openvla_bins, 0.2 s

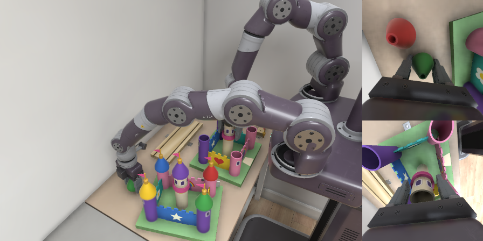R 196 50 1023, 3 81 59, 76 36 -54, 68. L -183 249 970, 4 81 59, 76 36 -55, 52. Base. Camera 784, -3 -81 -59

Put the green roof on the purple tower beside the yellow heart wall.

128 121 123 128 128 128 185 128 120 123 128 128 128 127 128 128 128
